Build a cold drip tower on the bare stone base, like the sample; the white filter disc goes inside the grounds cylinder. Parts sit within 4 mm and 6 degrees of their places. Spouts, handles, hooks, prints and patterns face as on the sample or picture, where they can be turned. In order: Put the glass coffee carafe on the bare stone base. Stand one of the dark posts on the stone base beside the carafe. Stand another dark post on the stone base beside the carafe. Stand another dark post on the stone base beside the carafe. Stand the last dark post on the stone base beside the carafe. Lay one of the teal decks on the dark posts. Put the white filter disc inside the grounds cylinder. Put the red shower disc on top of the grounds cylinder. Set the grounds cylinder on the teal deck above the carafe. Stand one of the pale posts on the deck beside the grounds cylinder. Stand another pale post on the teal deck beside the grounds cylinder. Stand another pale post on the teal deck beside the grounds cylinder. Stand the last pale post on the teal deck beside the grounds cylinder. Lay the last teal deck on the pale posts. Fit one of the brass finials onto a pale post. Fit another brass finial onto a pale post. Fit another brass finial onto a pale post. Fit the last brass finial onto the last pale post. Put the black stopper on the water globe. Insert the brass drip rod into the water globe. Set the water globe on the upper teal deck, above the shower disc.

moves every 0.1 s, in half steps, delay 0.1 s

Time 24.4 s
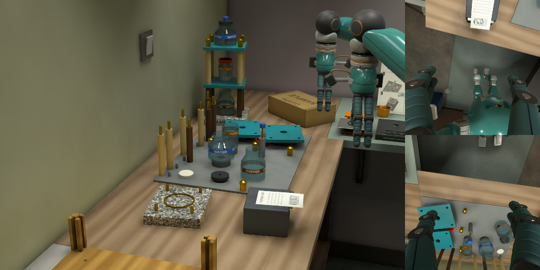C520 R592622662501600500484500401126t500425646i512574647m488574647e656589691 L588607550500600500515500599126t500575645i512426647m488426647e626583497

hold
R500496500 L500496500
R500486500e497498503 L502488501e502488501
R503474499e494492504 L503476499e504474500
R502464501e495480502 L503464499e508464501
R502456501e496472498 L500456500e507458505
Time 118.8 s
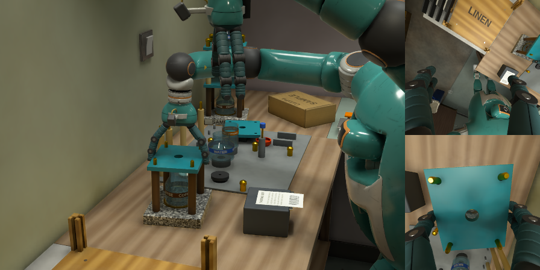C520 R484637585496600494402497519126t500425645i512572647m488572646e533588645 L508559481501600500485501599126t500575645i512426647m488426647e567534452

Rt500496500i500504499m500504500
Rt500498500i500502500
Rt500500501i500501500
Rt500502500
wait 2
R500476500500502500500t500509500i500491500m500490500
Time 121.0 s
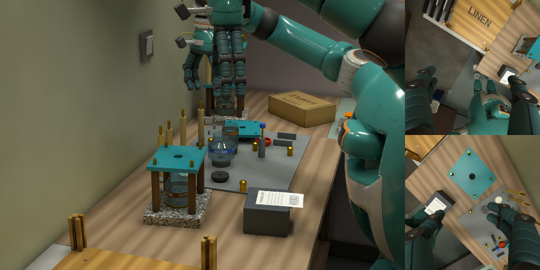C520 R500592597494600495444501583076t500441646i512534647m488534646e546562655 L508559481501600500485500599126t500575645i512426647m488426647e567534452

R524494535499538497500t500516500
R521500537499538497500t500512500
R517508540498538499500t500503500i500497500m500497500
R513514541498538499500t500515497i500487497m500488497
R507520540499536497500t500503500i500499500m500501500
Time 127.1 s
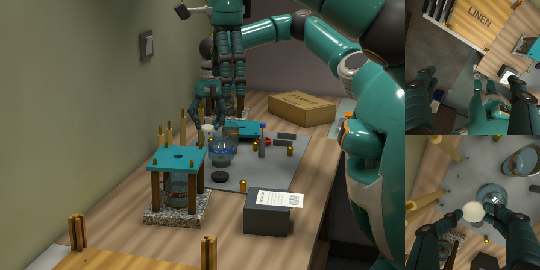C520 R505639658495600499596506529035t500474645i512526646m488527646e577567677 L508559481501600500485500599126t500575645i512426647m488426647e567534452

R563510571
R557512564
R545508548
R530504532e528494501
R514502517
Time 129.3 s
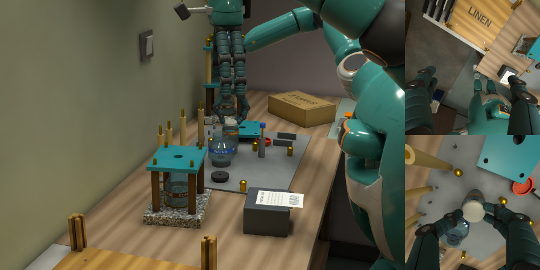C520 R523644685494600497595507529035t500474645i512526646m488527646e596558679 L508559481501600500485501599126t500575645i512426647m488426647e567534452

Rt500504499i500497499m500497499
Rt500499500i500501500m500501500
Rt500498500i500502500m500502500
Rt500497500i500503500m500503500
Rt500496500i500504500m500504500
Rt500493500i500505500m500505500
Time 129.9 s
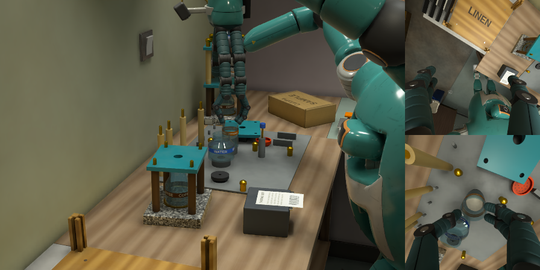C520 R523644684494600497595507529041t500471645i512529646m488530646e596558679 L508559481501600500485501599126t500575645i512426647m488426647e567534452

Ri500505500
hold
hold
Rm500501500
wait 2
R502498501t500491500i500508500m500509500
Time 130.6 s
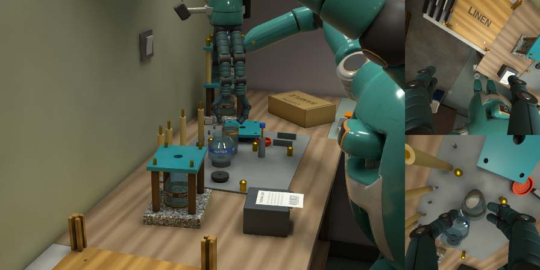C520 R523644684494600497595507529052t500465645i512534646m488534646e596558679 L508559481501600500485501599126t500575645i512426647m488426647e567534452

R506494502t500483500i500517500m500517500
R511494505t500476500i500524500m500524500
R515496506t500476500i500526500m500524500
R517498505i500518500m500518500
R519498506t500489500
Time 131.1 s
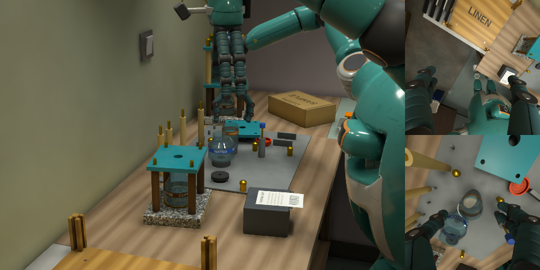C520 R525643685494600497595507529098t500442646i512557647m488557647e598557678 L508559481501600500485501599126t500575645i512426647m488426647e567534452

R518500508
R518500508
R518502508t500500499
R518502508t500501500
R518502508
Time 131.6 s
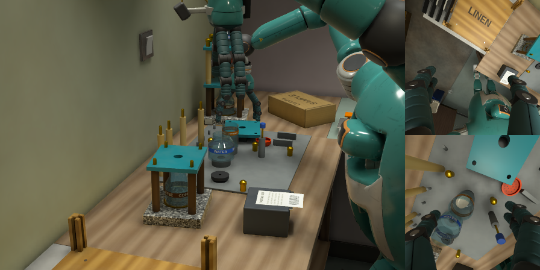C520 R530643687494600497595507529118t500431646i512567647m488567647e602555678 L508559481501600500485501599126t500575645i512426647m488426647e567534452

R518502508
R517502507
R515504505
R514504504
R509502504
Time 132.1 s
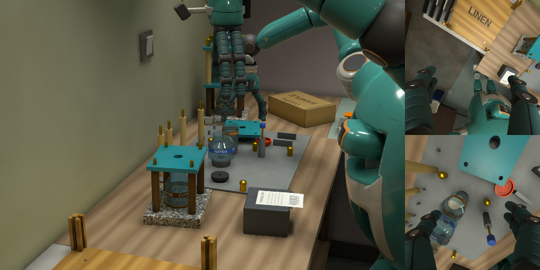C520 R535643689494600497595507529118t500432646i512567647m488567647e605554677 L508559481501600500485501599126t500575645i512426647m488426647e567534452

hold
hold
hold
R500514500
R502526501
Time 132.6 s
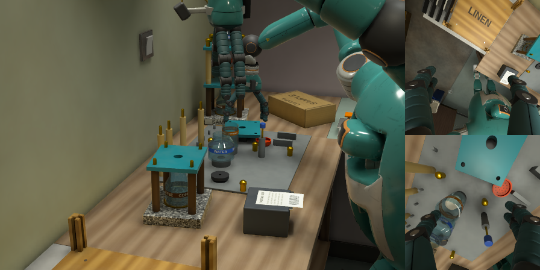C520 R536644690494600497595507529118t500432646i512567647m488567647e606553677 L508559481501600500485501599126t500575645i512426647m488426647e567534452

R502536501
R500538500
R498532499
R500522500
R500516500
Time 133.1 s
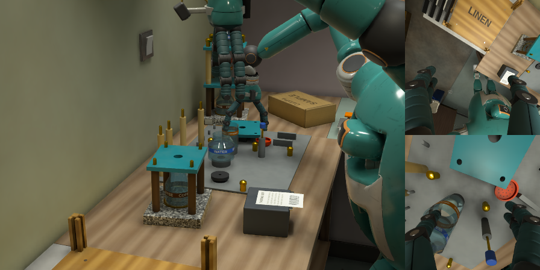C520 R536652690494600497595507529118t500432646i512567647m488567647e603555678 L508559481501600500485501599126t500575645i512426647m488426647e567534452

R500514500
R502514501
R503514499
R503518499t500501500
R503520499
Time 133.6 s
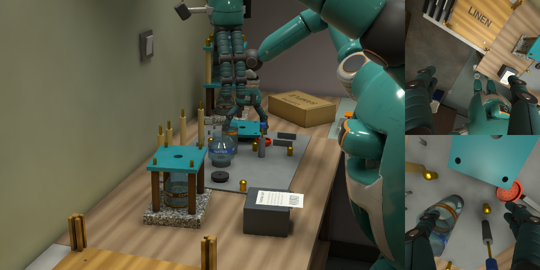C520 R536655690492600497595508529120t500430645i512567647m488567647e601556678 L508559481501600500485500599126t500575645i512426647m488426647e567534452

R503518499t500504501
hold
Rt500507502
Rt500508503
Rt500509503
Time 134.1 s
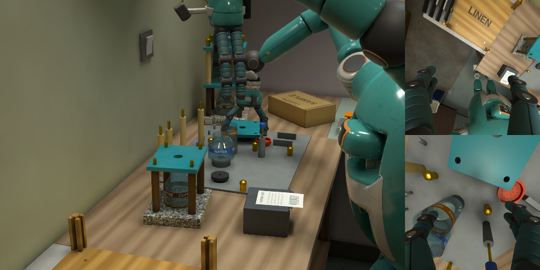C520 R536656690490599496595511529122t500428644i512567647m488567647e602556678 L508559481501600500485500599126t500575645i512426647m488426647e567534452

R502508501
R502498501t500509503
R502492501t500509503
R504486502t500508503e504504502
R508492501
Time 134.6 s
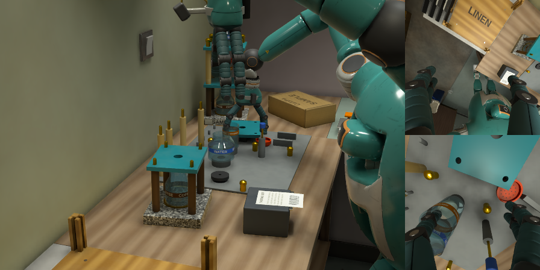C520 R536654690492600496595509529115t500435646i512567647m488567647e602555678 L508559481501600500485501599126t500575645i512426647m488426647e567534452

R513502501t500503501
R513506501t500501500
Rt500501500
Rt500501500
hold
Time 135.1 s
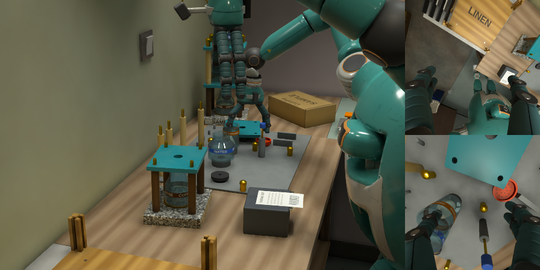C520 R538654690493600497595508529116t500434646i512567647m488567647e604555678 L508559481501600500485500599126t500575645i512426647m488426647e567534452

hold
R500504500t500502500
R496504498t500502500
R494504499
R493504501t500502501
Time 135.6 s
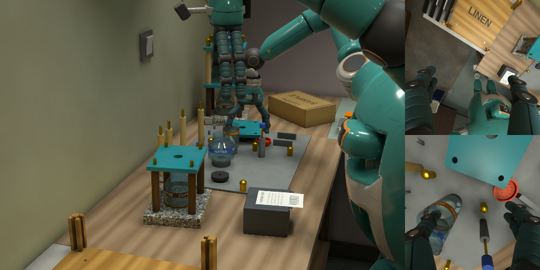C520 R538654690493600497595508529117t500433645i512567647m488567647e603556678 L508559481501600500485501599126t500575645i512426647m488426647e567534452

R493504501t500501501
R494504499
R496504500
R496506500
hold
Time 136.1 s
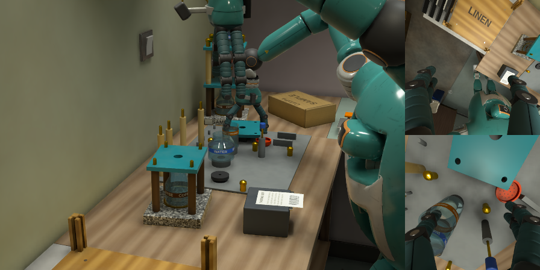C520 R536655690493600497595508529117t500433646i512567647m488567647e602556678 L508559481501600500485500599126t500575645i512426647m488426647e567534452

hold
hold
R500498500t500501500
R500492500
R503488499t500500499
R506486501t500499500
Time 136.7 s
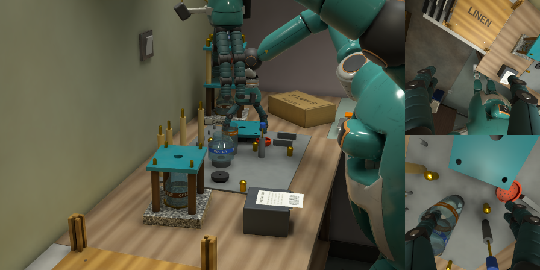C520 R536654690493600497595507529117t500433646i512567647m488567647e602556678 L508559481501600500485501599126t500575645i512426647m488426647e567534452

R511492500
R515498500t500499500
R515506500
R511512500
R504514500
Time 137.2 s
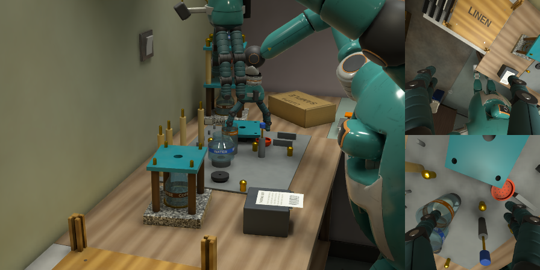C520 R539653690494600497595507529118t500432646i512567647m488567647e605555677 L508559481501600500485501599126t500575645i512426647m488426647e567534452

R502514501
R500510500
hold
hold
hold
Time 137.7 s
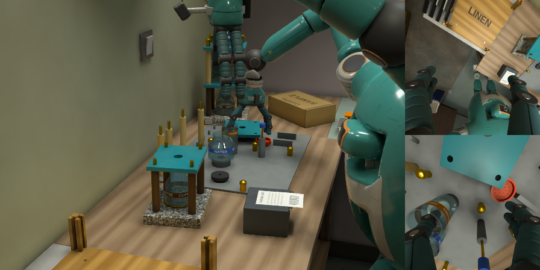C520 R539655690494600497595507529118t500432646i512567647m488567647e604555677 L508559481501600500485501599126t500575645i512426647m488426647e567534452

R499502502
R497504501
R494504499
R491502500
R488500502
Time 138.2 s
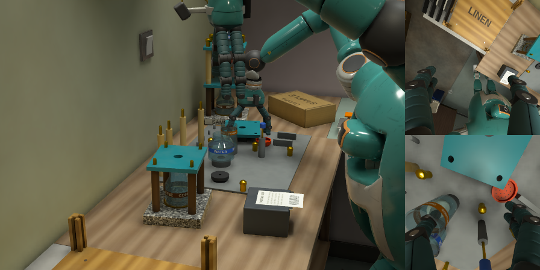C520 R539656690494600497595507529118t500432646i512567647m488567647e603555678 L508559481501600500485501599126t500575645i512426647m488426647e567534452

R488500502
R491500500
R491500500
R493498501
R494498499
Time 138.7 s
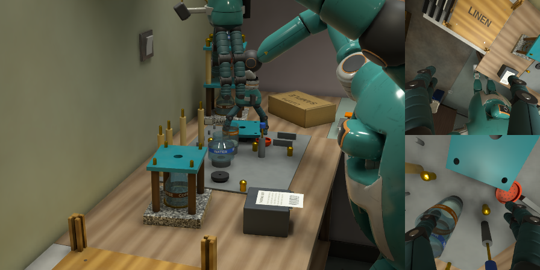C520 R536656690494600497595507529118t500432646i512567647m488567647e601556678 L508559481501600500485501599126t500575645i512426647m488426647e567534452

hold
R497500501
hold
hold
R504498500
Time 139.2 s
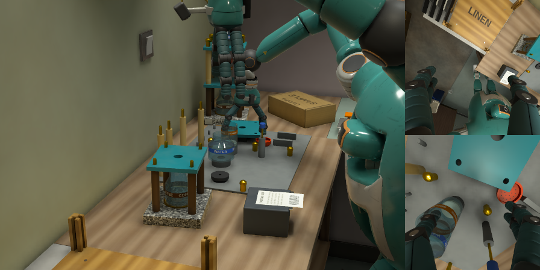C520 R535655690494600497595507529118t500432646i512567647m488567647e601557678 L508559481501600500485501599126t500575645i512426647m488426647e567534452

R507492499
R507474499
R504456500
R503446499
R504446502e526494496
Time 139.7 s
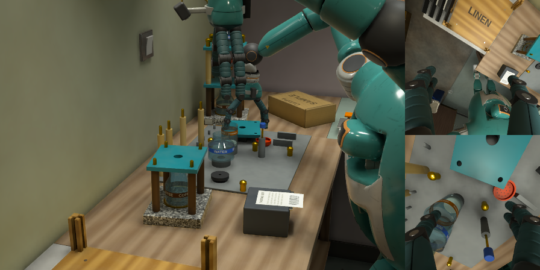C520 R537649690494600497595507529118t500432646i512567647m488567647e604555677 L508559481501600500485501599126t500575645i512426647m488426647e567534452

R508456508501494498500
R514470517501486498500
R525484528501476498500
R537498540503470499500
R541508546503466499500
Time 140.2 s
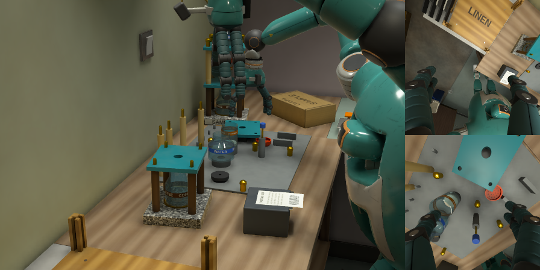C520 R540640694495600497592506539118t500432646i512567647m488567647e609553676 L508559481501600500485501599126t500575645i512426647m488426647e567534452

R542514549503464499500
R542518549503462497500
R543522547503462497500
R543528547503462497500
R543532547503462497500
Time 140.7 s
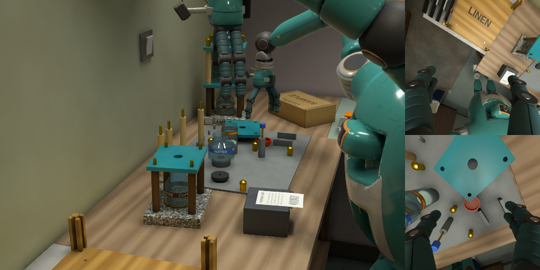C520 R552644706498600498574503567118t500432646i512567647m488567647e613553676 L508559481501600500485500599126t500575645i512426647m488426647e567534451

R541536546503464499500
R539540541503466499500
R528540530503474499500e496518509
R516534518501484498500
R507520509501492498500
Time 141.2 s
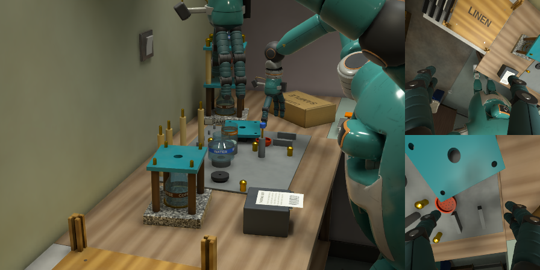C520 R562654718500600500549501587118t500432646i512567647m488567647e613557678 L508559481501600500485500599126t500575645i512426647m488426647e567534451

hold
hold
hold
R500514500
R498530499
R498538499
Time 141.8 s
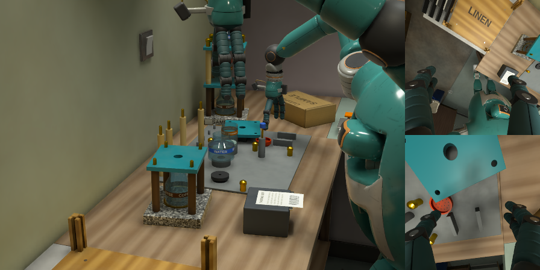C520 R563657718501600500547500588118t500432646i512567647m488567647e611558678 L508559481501600500485501599126t500575645i512426647m488426647e567534452

R499538502
R501532507
R503522512
R508512521
R510504526
